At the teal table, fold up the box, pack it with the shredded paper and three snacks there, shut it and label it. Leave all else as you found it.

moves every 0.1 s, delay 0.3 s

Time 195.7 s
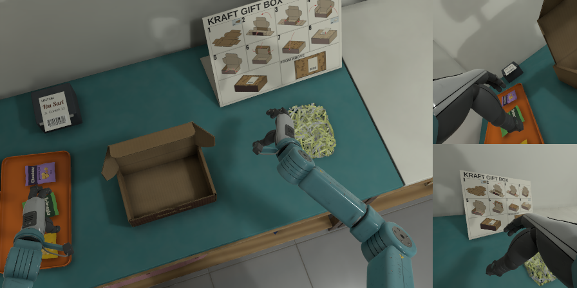C567 R533799393454583531543490590084t515497625i521596626m504596626e600773309 L395799333503595530532528409083t515502624i521404625m504404625e397759224

R495500495 L495501495 B503495500
R496500496e501498501 L497500496 B502496500
Re502498502
L500500500
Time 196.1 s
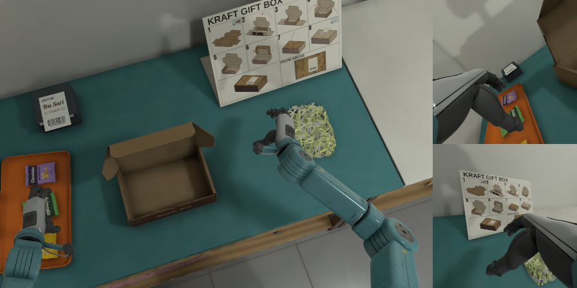C567 R533799393454583531543490590084t515497625i521596626m504596626e602774311 L395799333503595530532528409083t515502624i521404625m504404625e399757224

hold
hold
hold
hold
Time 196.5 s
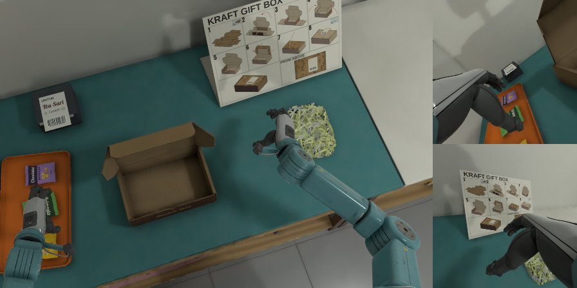C567 R533799393454583531543490590084t515497625i521596626m504596626e603774312 L395799333503595530532528409083t515502624i521404625m504404625e399757224

R500499500 L500499500
Re501503502 Le499502500
Re501506503 Le497504500
Re501508504 Le496505500
Re501509505 Le496505500
